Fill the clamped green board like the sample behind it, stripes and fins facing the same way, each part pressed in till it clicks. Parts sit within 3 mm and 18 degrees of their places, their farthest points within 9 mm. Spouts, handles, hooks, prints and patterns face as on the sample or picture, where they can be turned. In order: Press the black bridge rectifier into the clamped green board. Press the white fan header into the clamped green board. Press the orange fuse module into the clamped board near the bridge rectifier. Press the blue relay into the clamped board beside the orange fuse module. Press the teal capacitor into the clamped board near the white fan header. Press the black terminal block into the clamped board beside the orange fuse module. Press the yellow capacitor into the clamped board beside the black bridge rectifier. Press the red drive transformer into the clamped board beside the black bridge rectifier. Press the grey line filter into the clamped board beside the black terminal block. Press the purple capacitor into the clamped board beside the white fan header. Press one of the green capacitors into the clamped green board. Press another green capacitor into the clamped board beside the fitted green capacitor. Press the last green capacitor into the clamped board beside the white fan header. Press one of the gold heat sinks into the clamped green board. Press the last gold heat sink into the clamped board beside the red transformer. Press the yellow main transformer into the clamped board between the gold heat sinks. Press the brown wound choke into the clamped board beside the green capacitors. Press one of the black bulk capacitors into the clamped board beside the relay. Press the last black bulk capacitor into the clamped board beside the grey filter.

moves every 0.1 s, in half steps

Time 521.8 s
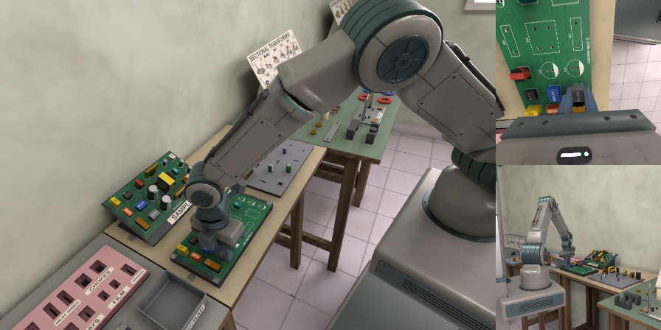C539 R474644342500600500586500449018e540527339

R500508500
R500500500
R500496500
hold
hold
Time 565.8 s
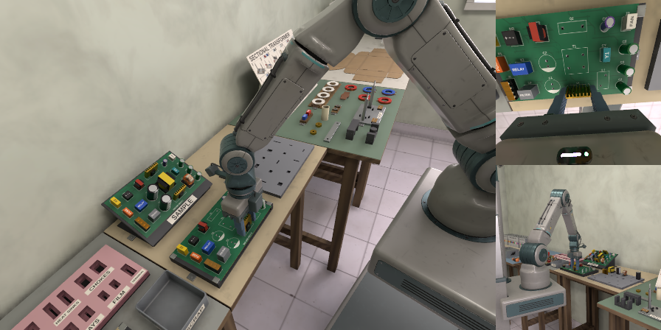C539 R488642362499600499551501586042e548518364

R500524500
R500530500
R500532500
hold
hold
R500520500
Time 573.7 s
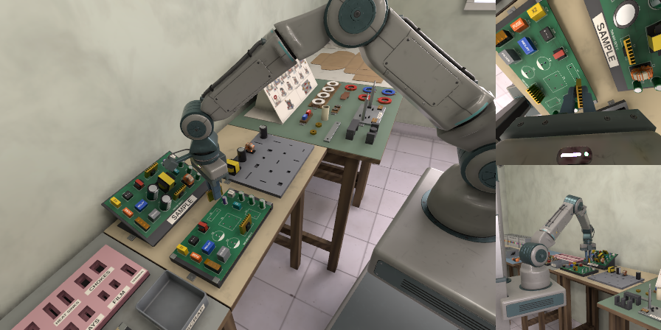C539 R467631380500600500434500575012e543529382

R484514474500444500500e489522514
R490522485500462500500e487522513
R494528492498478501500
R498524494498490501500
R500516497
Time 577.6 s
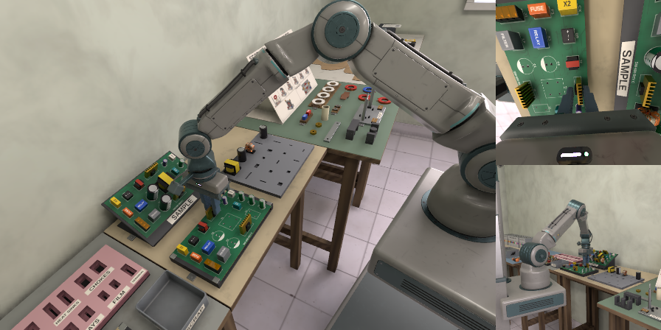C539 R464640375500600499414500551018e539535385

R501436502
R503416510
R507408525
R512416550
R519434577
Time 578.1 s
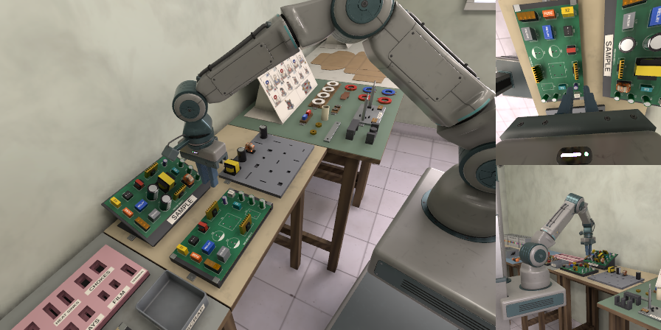C539 R466618383500600499414500551018e547527385

R524460599500500500535
R526484612
R526500618
R526508618
R524520606
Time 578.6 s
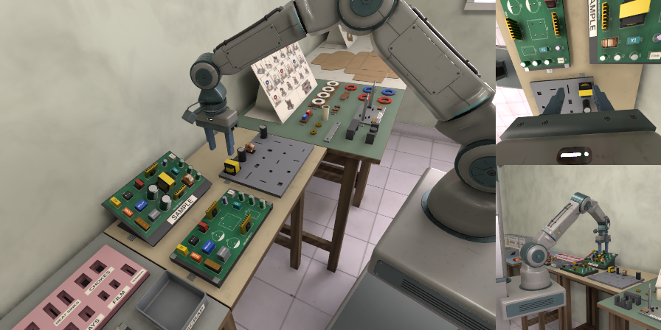C539 R472616413500600499414500551053e554526397

R520534589
R513546564
R507558538
R504558517
R502550506
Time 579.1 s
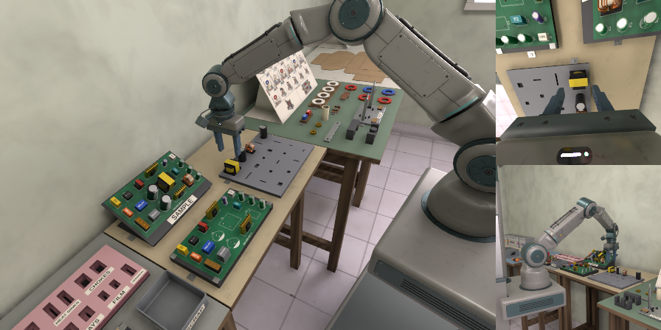C539 R475629425500600499414500551053e553533405

R500536500
R499522498
R502512499
R503506500
R500504500
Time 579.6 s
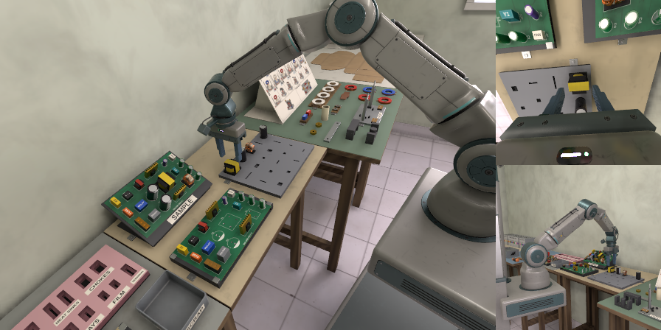C539 R475633425499600499414500551053e552536405

hold
R500500500
hold
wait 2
R500508500
R500520500
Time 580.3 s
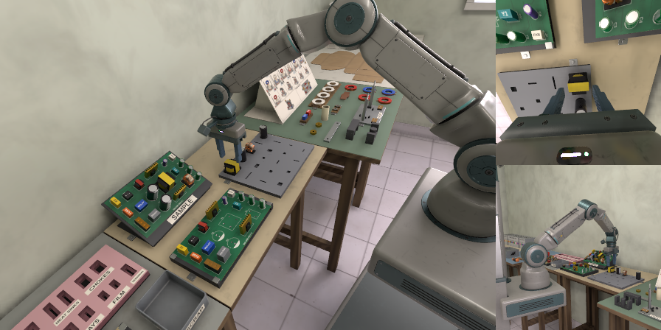C539 R475635425499600499414500551053e552536406

R500538500
R500548500
R500540500
R500522500
R500508500
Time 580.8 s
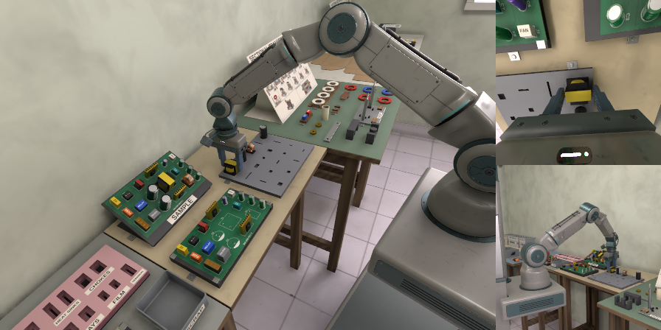C539 R475643425499600499414500551053e549540407

R500502500500500500460
R500500500500500500460
R500498500500500500460
R500500500500500500490
R500498500500500500490
R500488500500500500490
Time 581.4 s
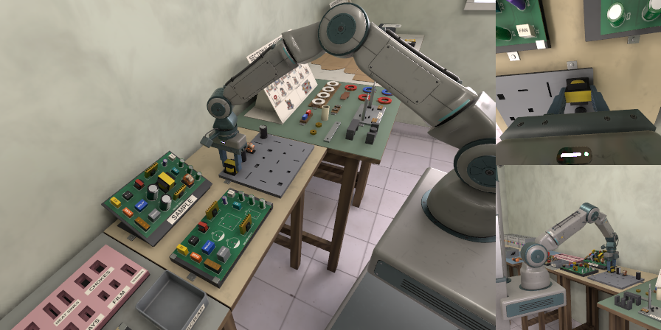C539 R475644425500600499414500551043e549541407

R500474500
R500448500
R500428497
R501432489
R501454476
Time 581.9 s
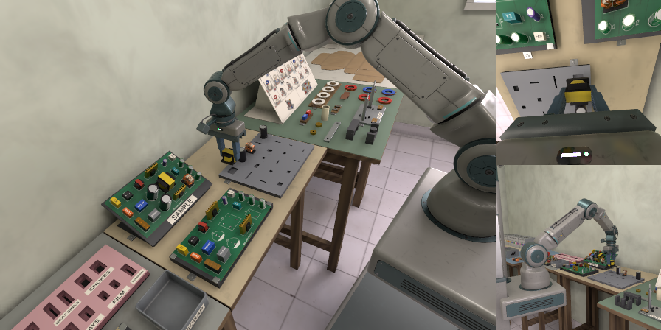C539 R475631424499600500414500551043e553534404

R501478453
R499492429
R502498403
R502500388
R501498381e495476455
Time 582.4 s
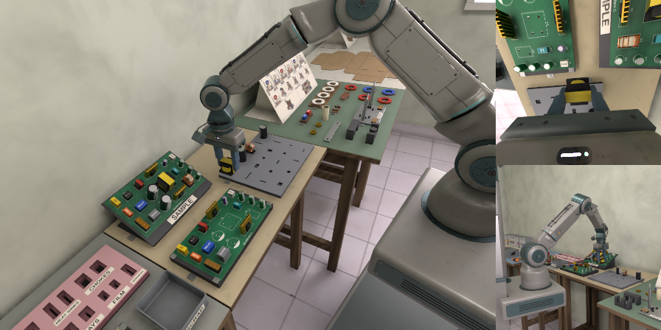C539 R475628407500600500414500551043e553527396

R501500381e493480457
R501502383
R500504389
R502514406
R502524429
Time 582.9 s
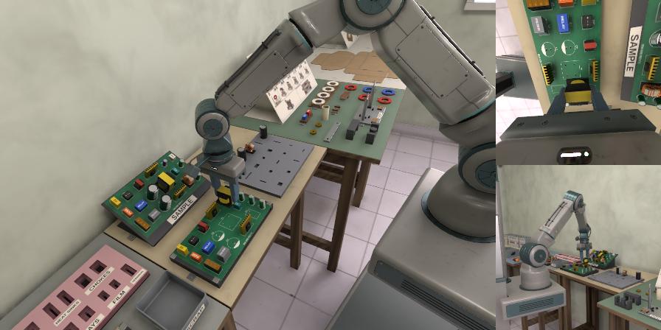C539 R476629376500600500414500551043e550523384

R500532459
R499534480
R501526494
R502514499
R500506500
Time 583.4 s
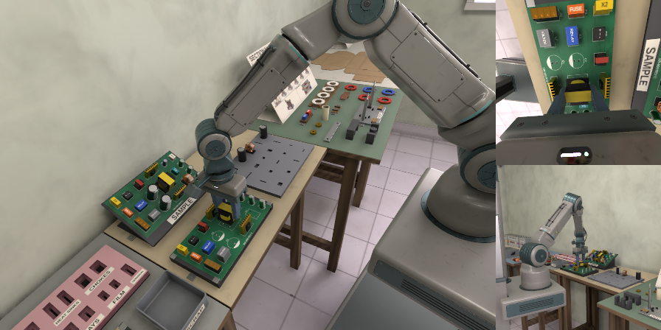C539 R476636368500600499414500551043e546526382

R500504500
hold
hold
hold
R501504502
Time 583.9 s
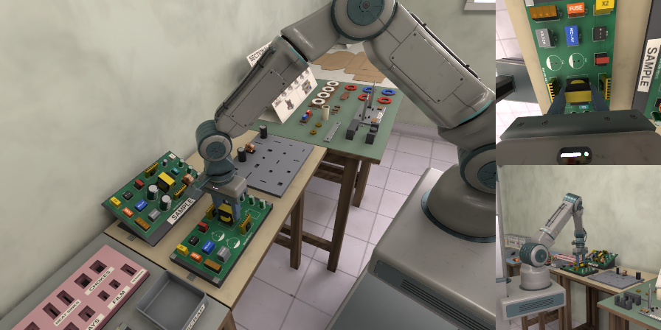C539 R476637368500600499414500551043e546526382

R501508502
R501512502
R500512500
R500514500
R500514500
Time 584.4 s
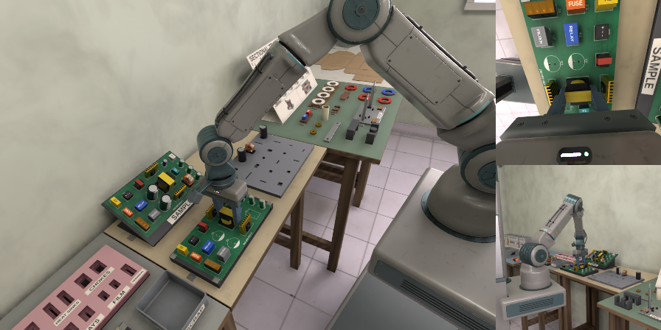C539 R476641368500600499414500551043e545527382

R501516502
R500518500
R500524500
R500530500
R500530500
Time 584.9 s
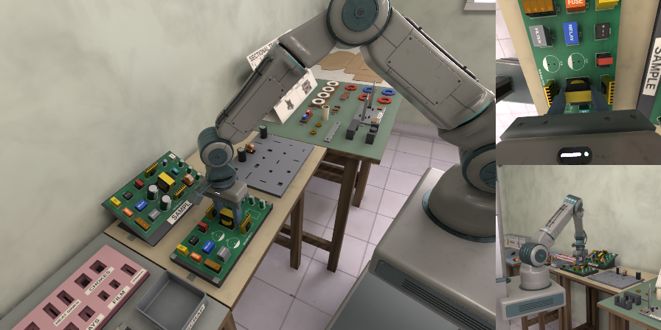C539 R476641369500600499414500551043e544528382

hold
hold
R500518500
R500506500
R500500500
R500496500
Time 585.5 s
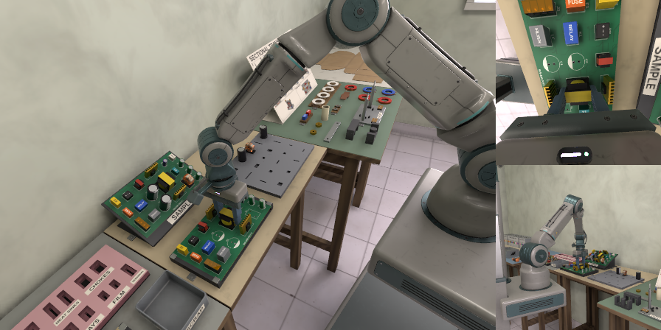C539 R476641369500600499414500551043e544528382

R500494500
hold
hold
R500496500500500500510
R500496500500500500506
hold
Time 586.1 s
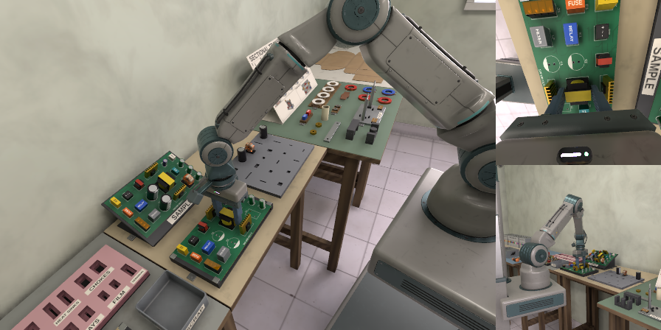C539 R476641368500600499414500551049e544528382

hold
R501494502
R501484502
R501464502
R500442500
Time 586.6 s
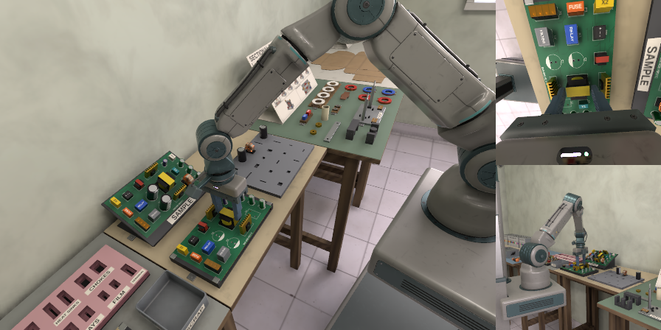C539 R476637369500600499414500551049e546526382

R502440509500506500500
R504460525500514500500
R511482552500528500500
R515494583500544500500
R520500605500558500483
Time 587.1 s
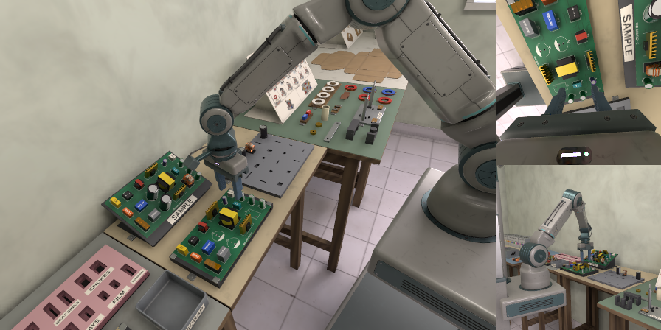C539 R478628382500600500429500571049e552521384

R521500622500566500500
R522500626500570500500
R523500628500570500500
R523500628500570500500
R523500628500570500500
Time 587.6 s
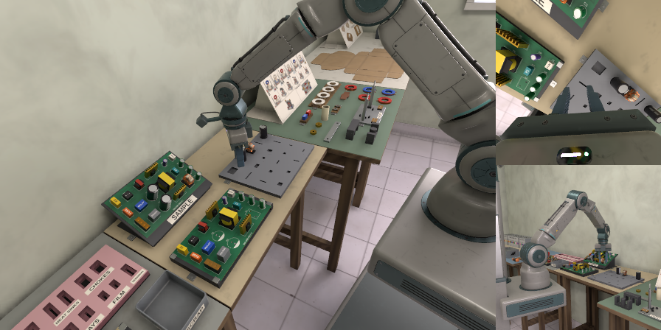C539 R484628415500600499485501599032e556522393

R525502626500570500500
R522502626500570500500
R521502619502566499500
R519502603502558499500
R515508576500542500500
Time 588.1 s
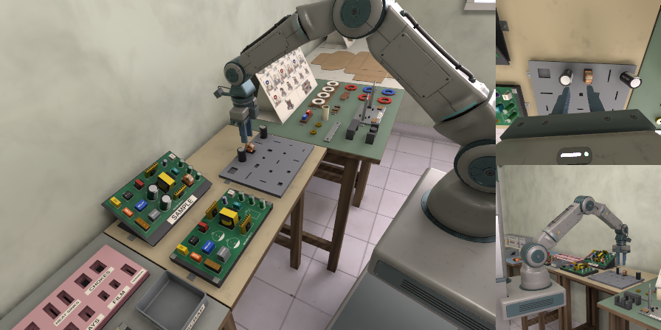C539 R489629446500600499543501590032e555530402

R509518547501526502500
R504522525501514502500
R501518507
R500512503
R500506500
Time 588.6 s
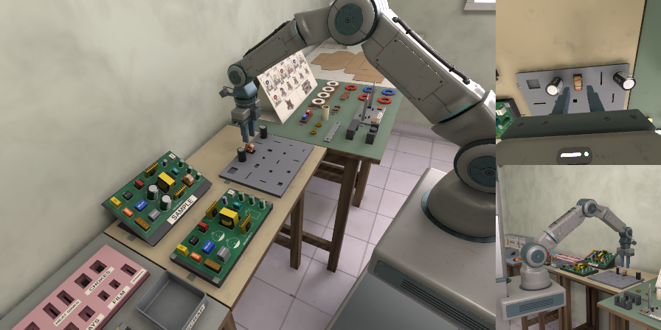C539 R490633450499600499551501586032e554533406

hold
hold
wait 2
R499510498
R499522498
R500540500
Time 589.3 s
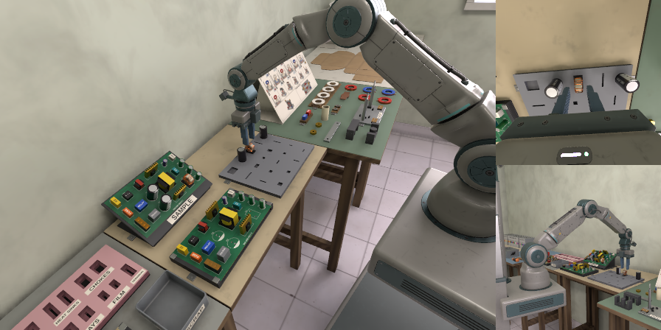C539 R490636450499600500550501586032e554534406

R500550500
R500540500
R502522499
R500506500
R500502500500500500468
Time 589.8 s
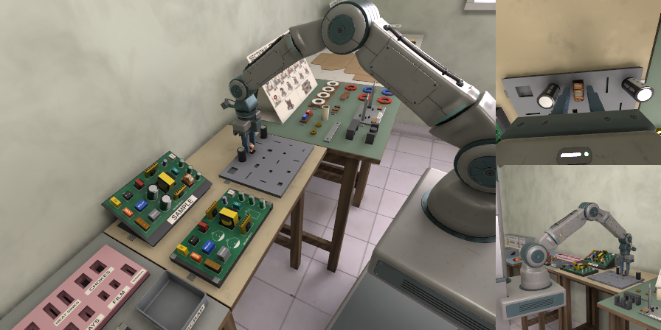C539 R490643450499600500550501586029e552538407

hold
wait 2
R501498502
R501490502
R500474500
R500446497
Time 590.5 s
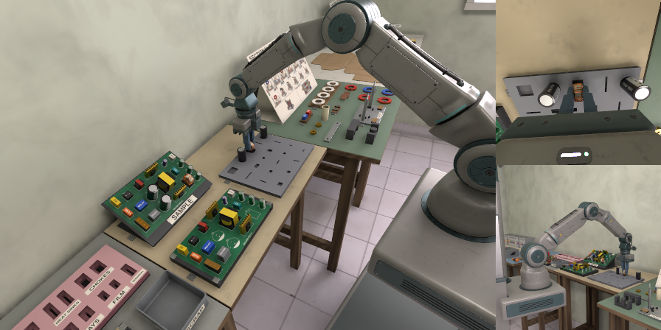C539 R490641450500600499550501586015e552537407

R501426492
R501432476
R500452456
R500474430
R502490406
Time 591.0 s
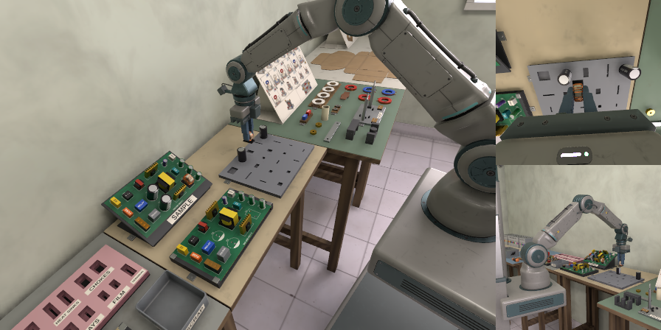C539 R490627441499600500550501586015e556527400

R502498388
R501500381
R502500378
R502500378
R502500378
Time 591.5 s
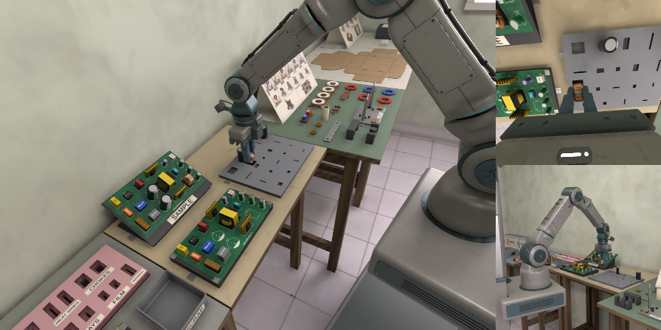C539 R491627410499600500550500586015e558517385

R502500378
R501502381
R501506386
R502516406
R501528428
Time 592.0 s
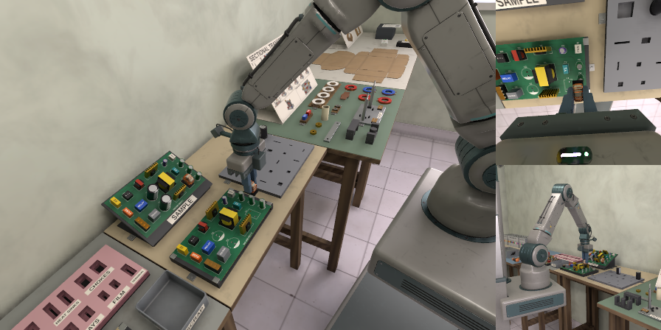C539 R492629380500600500550500586015e558512371

R500536456
R500538477
R501528494
R500516500
R500506500
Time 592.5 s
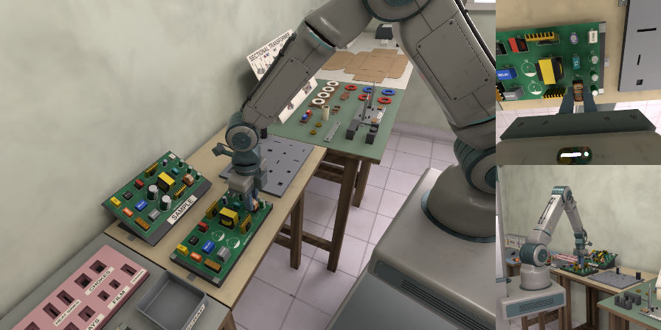C539 R492637374500600499550501586015e553515369

R500502500
hold
hold
R500500500
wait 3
R500504500
R500510500
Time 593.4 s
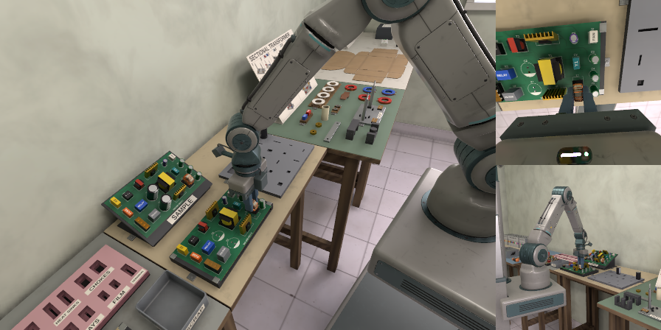C539 R492637374500600499550501586015e553515369

R500512500
R500512500
R501514502
R501516502
R500516500
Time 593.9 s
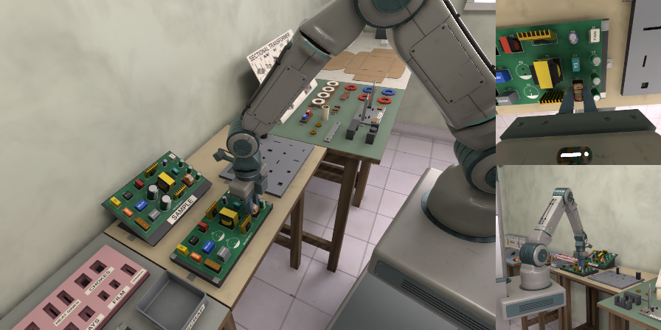C539 R492641374500600499550501586015e551517370

R500518500
R500526500
R500530500
R500532500
hold
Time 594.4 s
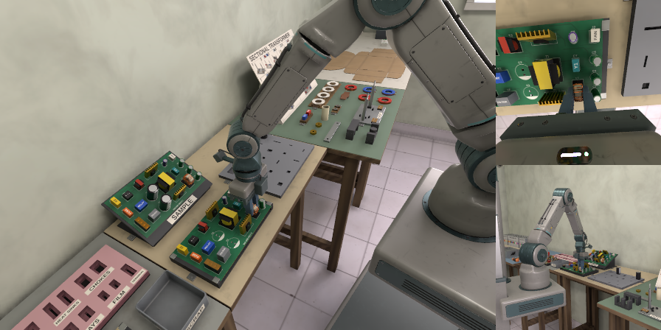C539 R492641374500600500551500586015e550518370

hold
R500518500
R500508500
R500500500
R500496500500500500500
hold
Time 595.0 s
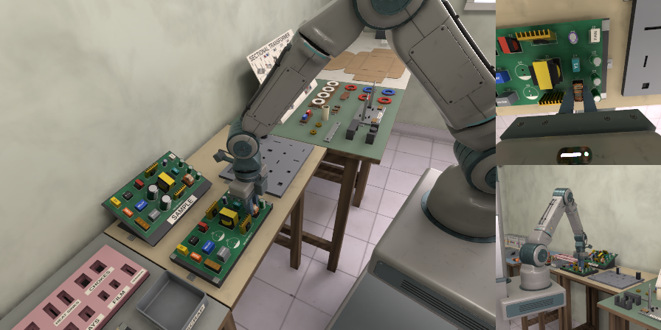C539 R492641374500600500551500586015e551517370

hold
R500496500500500500512
hold
hold
hold
R501494502
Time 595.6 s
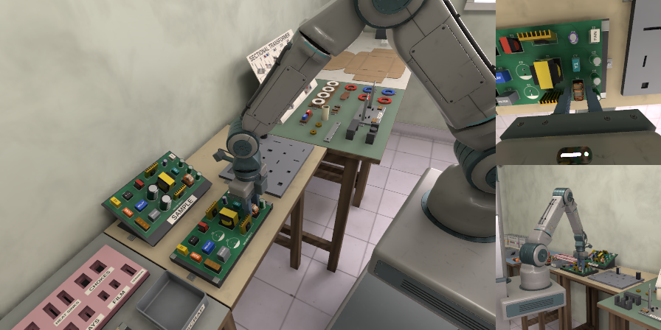C539 R491641374500600500551500586027e551517369

R503484500
R502464499
R500440500
R499434511
R499450527
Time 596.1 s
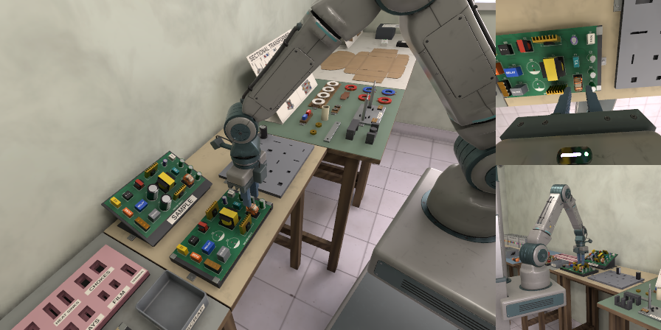C539 R491631374500600500550500586027e557512369

R494474553
R490490580
R488498602500500500513e494518553
R485502615
R485502622500502500500
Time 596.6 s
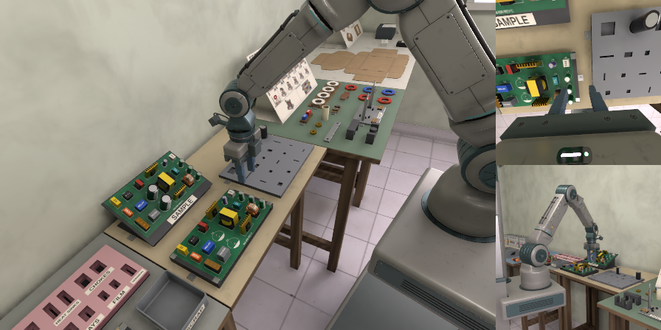C539 R489626396500600500550500586040e557515379

R485500622
R487500621
R486500619
R487502611
R489504594
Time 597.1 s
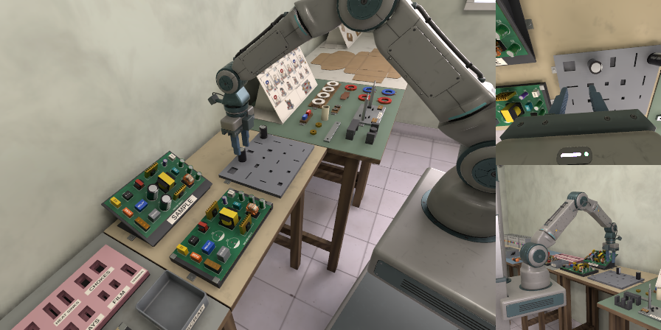C539 R484626428500600499551501586040e554525394

R492510570
R494518543
R496522521
R498518507
R500510500
